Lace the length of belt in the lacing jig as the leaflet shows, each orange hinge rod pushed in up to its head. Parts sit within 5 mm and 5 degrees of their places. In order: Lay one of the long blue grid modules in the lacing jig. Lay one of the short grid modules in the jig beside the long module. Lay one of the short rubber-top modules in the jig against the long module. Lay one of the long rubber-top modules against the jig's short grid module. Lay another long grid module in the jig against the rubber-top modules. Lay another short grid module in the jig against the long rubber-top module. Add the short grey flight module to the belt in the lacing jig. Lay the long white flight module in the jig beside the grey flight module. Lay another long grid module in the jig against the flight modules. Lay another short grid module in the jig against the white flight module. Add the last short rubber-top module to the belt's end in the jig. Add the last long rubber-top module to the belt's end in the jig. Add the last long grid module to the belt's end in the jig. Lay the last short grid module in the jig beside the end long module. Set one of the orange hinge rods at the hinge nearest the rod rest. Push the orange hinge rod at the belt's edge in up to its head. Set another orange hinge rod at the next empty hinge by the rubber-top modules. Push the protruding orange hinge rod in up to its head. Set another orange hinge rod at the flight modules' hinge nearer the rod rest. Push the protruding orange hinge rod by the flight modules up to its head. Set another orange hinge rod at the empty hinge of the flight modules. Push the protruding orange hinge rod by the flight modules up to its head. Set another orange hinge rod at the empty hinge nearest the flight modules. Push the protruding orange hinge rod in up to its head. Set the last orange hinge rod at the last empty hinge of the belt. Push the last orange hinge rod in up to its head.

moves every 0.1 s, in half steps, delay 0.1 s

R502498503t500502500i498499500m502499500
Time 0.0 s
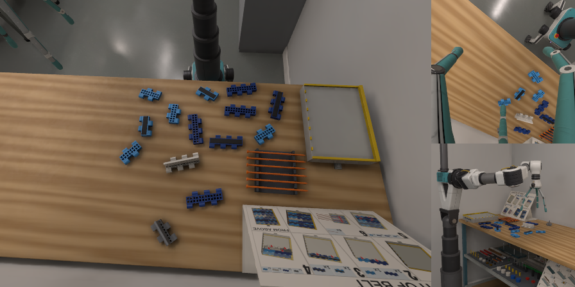C570 R377607366500600500600500504175t500404700i583548700m417548700e342548449

Rt500504500i495497501m505497501
Rt500521506i481489506m519489506
Rt500521505i481489505m519489505
Rt500522504i481489504m519489504
Rt500522503i481489503m519489503
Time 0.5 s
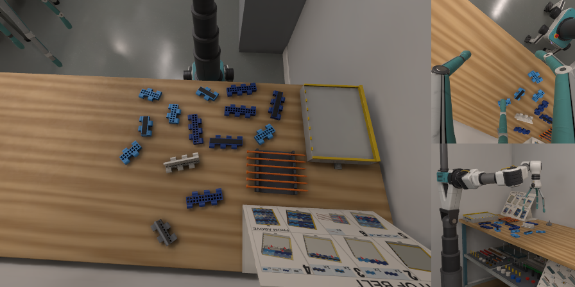C570 R377608366500600500600500504140t500423705i566538705m434538705e342548449

Rt500521502i481489502m519489502
Rt500515500i481489501m519489501
Rt500509499i482490500m518490500
Rt500507498i486492498m514492498
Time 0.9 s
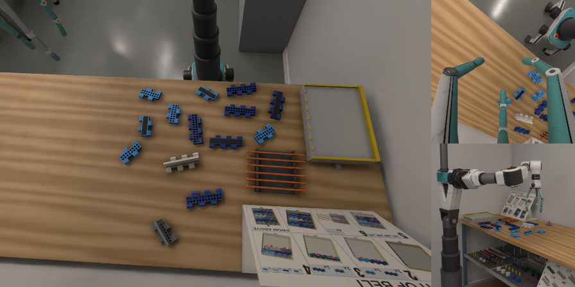C570 R377608366500600500600500504086t500449707i542524707m458524707e342548449

Rt500507498i490494498m510494498
Rt500507498i493496498m507496498
Rt500508497i494496497m506496497
Rt500507497i495497497m505497497
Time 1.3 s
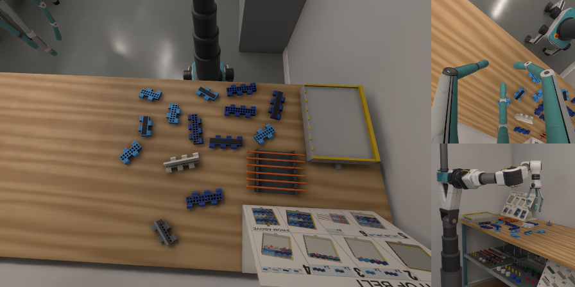C570 R377608366500600500600500504055t500459704i527515705m473515705e342548449

Rt500507497i495497497m505497497
Rt500506498i495497497m505497497
R502496503
R504494505t500502499
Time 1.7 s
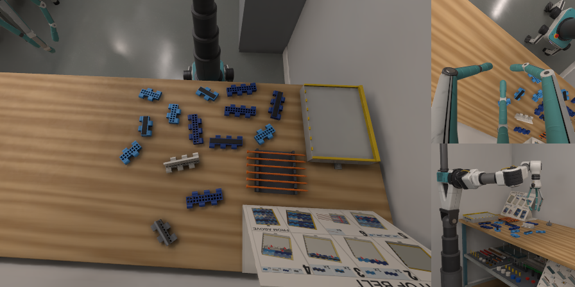C570 R377608366500600500600500504038t500469700i519511701m481511701e342548449

hold
R505494503
hold
hold
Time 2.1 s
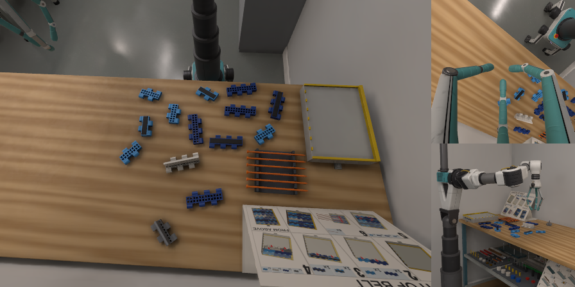C570 R377607366500600500600500504034t500471699i518510700m482510700e342548449

hold
R502498503
R502508503e497520502
R501524502e498546501
R501544502e499570498
R501558502e499582498
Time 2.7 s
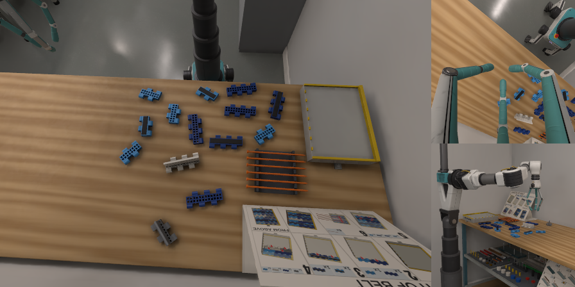C570 R378609366500600500600500504034t500471699i518510700m482510700e342551449

R501566502e497582500
R502566503e498580501
R502558503e498574501
R502544503e499568498
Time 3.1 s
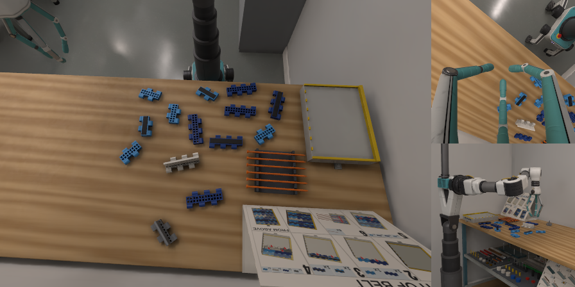C570 R378620366500600500600500504034t500471699i518510700m482510700e342564448

Re500546500
hold
hold
hold
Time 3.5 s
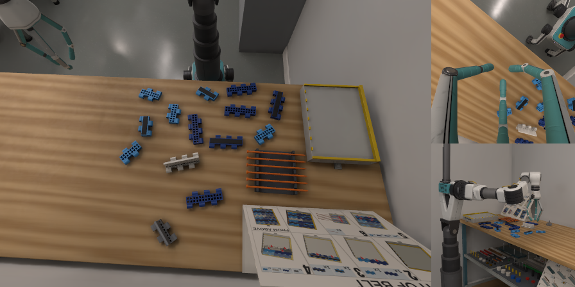C570 R377626366500600500600500504034t500471699i518510700m482510700e342573448

hold
hold
hold
B501503505
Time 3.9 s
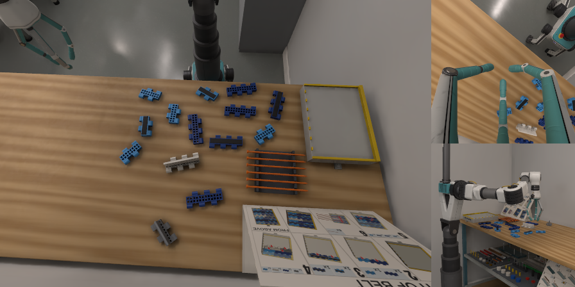C570 R378626366500600500600500504034t500471699i518510700m482510700e342573448

B504510515
B507519529
B510528542
B513535554
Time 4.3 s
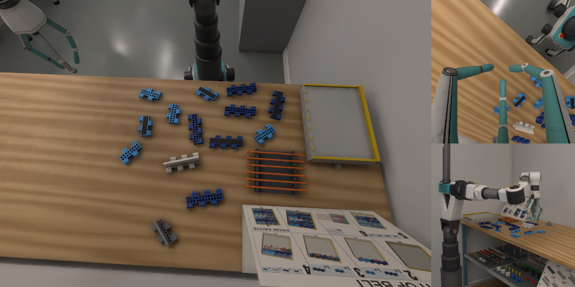C570 R385626361501600500600499509033t500471699i518510700m482510700e347573440

B515542563
B516546571
B516549576
B517549577
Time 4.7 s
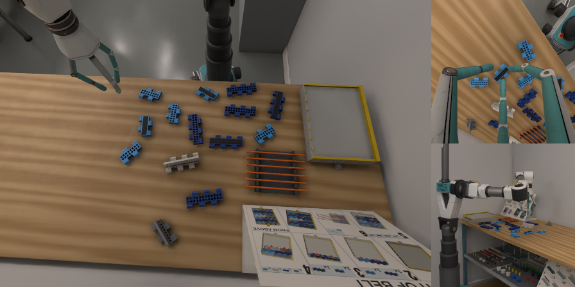C570 R426626340500600500596500526033t500471699i518510700m482510700e373573411

B517548576
B516545572
B514541565
B512536556
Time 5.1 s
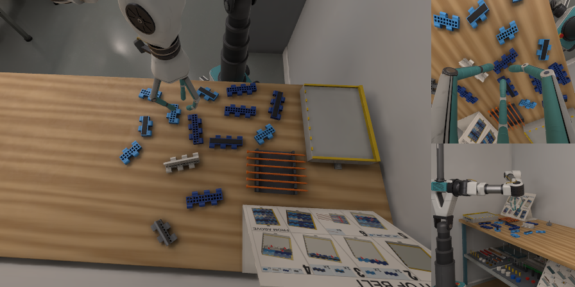C570 R479626325500600501588500547033t500471699i518510700m482510700e411573383

B510529545
B508521533
B505511519
hold
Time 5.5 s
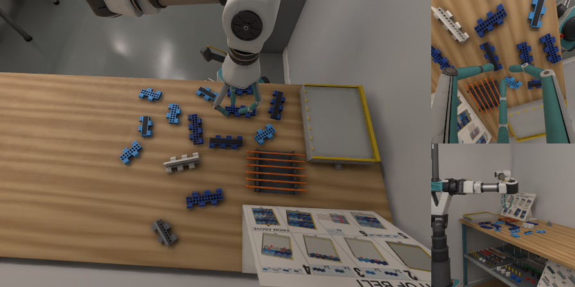C570 R513626322499600500581500559033t500471699i518510700m482510700e437573370

hold
hold
hold
hold
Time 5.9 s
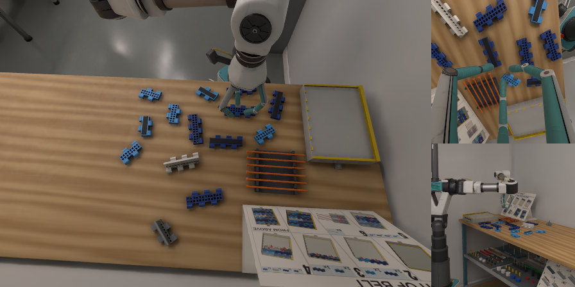C570 R514626321500600501580500559033t500471699i518510700m482510700e438573369

hold
hold
hold
hold
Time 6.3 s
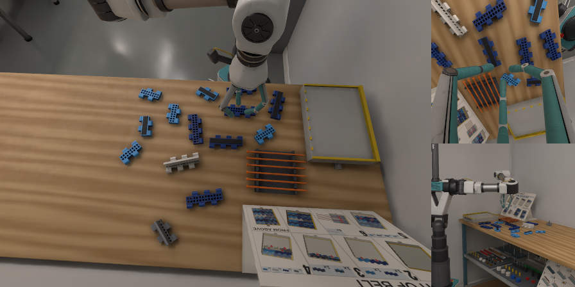C570 R515626321500600500580500560033t500471699i518510700m482510700e439573369

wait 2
R502498503
R504500505500504497500
R507504505499506496500
R507506505499510493500
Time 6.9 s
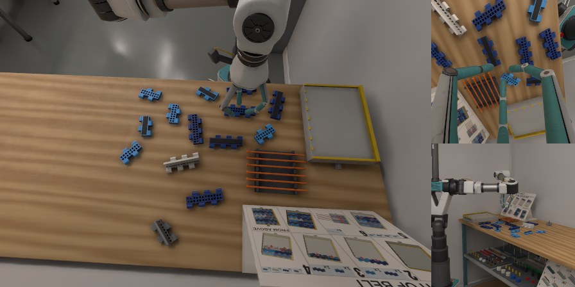C570 R515626321500600500581500559033t500471699i518510700m482510700e439573369

R509508505501512492500
R515510506501516489500
R518512506500518487500
R521514507500522484500
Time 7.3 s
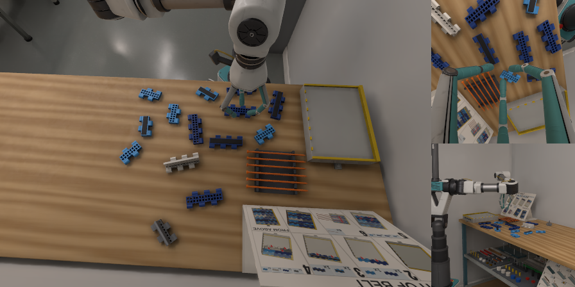C570 R517628321506600501585495552033t500471699i518510700m482510700e438573370

R522514508502526483500
R523514507502528480500
R526512507504530479500
R528510506503534478500
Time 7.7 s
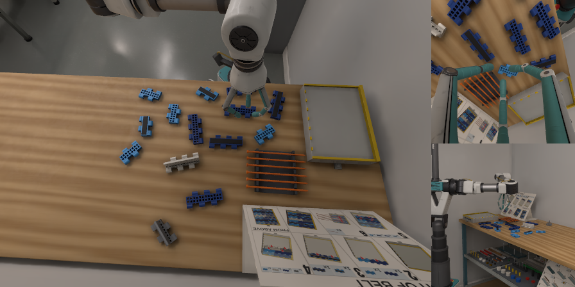C570 R522631322516599500591485539033t500471699i518510700m482510700e435573373

R531508506504536476500
R531508506506538475500
R532504505507540474500
R534500504509542473500
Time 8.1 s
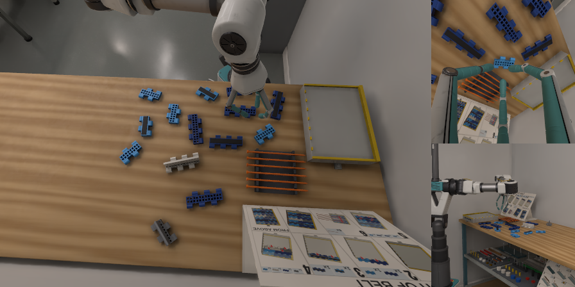C570 R527633322528596498594473521033t500471699i518510700m482510700e432572376

R537496501509544473500
R538492500510544471500
R540488502512546470500
R542484502513546469500e487468526
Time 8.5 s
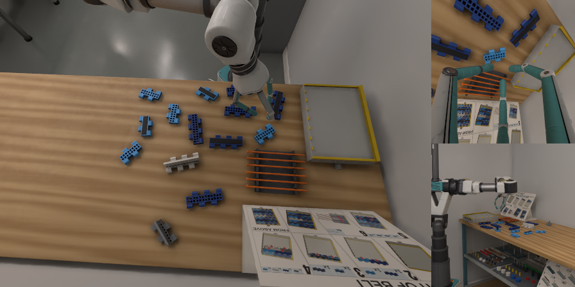C570 R535632322543590493589456491033t500471699i518510700m482510700e429572380

R546480499512544467500e496394527
R546478474498536468500e502384522
R546472445472520471500
R548464426449504474500
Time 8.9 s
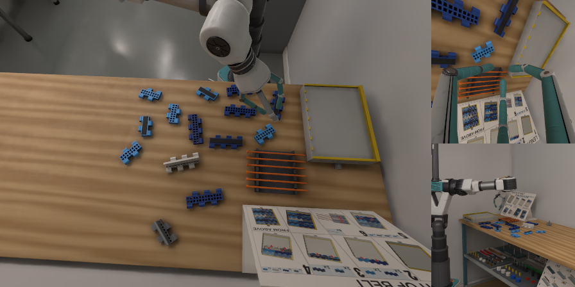C570 R540630320554583486578444472033t500471699i518510700m482510700e427566384

R549458427432486483500
R547454447429472488500e504468505
R542454469430466492500e502480506
R533452481431460494500e496486511
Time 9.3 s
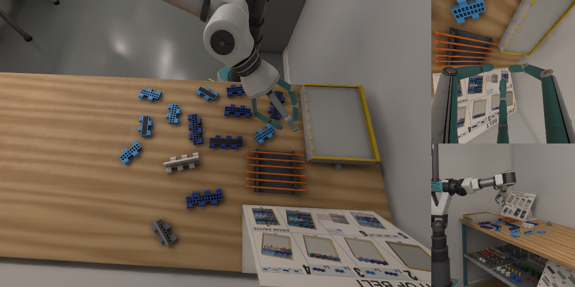C570 R548623307563570465573432495033t500471699i518510700m482510700e429555385

R527454492430456499500e493488513
R522456505432452501500e494488515
R523464522433450502500e493488513
R526468538439446500500e494496512
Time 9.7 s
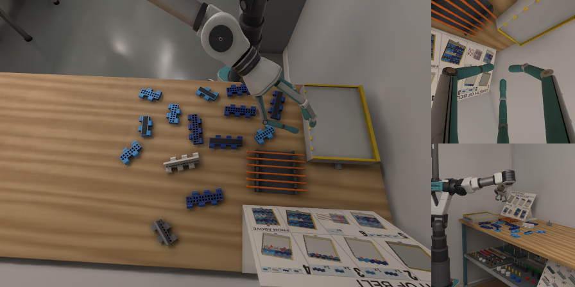C570 R554613304575551457566441546033t500471699i518510700m482510700e428553386

R530472553444442501500e493506508
R528480564450440502500e491518505
R524496578456438502500e494522499
R520512592465436505500e496528495
